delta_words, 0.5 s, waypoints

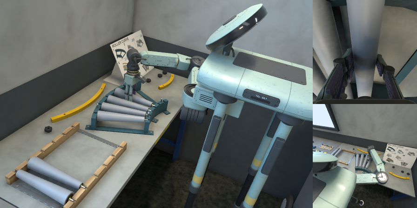R -31 811 1353, 4 100 -3, 48 0 88, 43. Base. Camera 1668, 7 53 85, 99 -14 0

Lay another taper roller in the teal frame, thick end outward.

R down 10 close 11
